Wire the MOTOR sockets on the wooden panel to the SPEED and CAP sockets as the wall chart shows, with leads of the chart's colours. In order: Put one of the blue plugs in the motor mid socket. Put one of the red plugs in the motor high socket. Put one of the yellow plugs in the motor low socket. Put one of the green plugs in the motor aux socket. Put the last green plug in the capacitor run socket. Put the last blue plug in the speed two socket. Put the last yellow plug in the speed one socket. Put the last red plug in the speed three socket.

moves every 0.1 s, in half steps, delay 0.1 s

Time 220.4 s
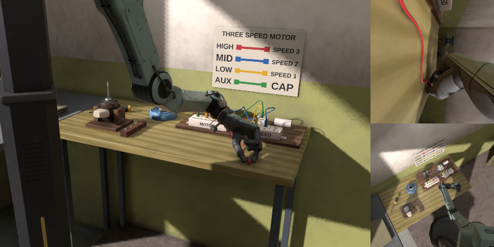C519 R556626535501561421600494497001t518542649i521572650m508553589r487548579e475560514

Rt501506500i501494500
Rt501503499i500496499
Rt501507497i501492497m500500498r500500499
Rt502511496i502488496m500500496r500500496
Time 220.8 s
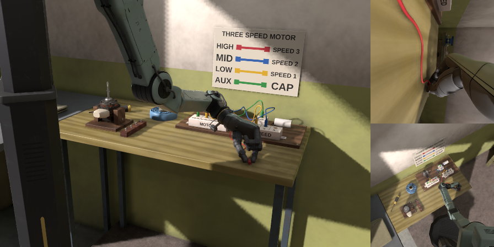C519 R556626535501561421600494497000t518544649i521571651m508553589r487548579e475559514

Rt502512496i502486495
R498502499m500500496r500500496
R498490499503500502500m500500496r500500497
R500474497508498503500t502512496i502486495m500500496r500500497
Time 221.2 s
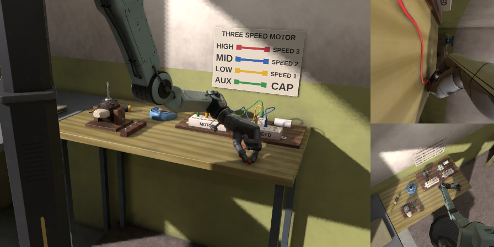C519 R556626535501562421600494497000t518546649i521569650m508553584r487548575e475560514

R503462502517496504500t502509497i502490497m500500496r500501497
R507456505524494507500i501491497m500500496r500501497
R515460518530492506500t502510497i502490497r500501497
R526472533533490506500t502511497i502488496m500500497r500501497
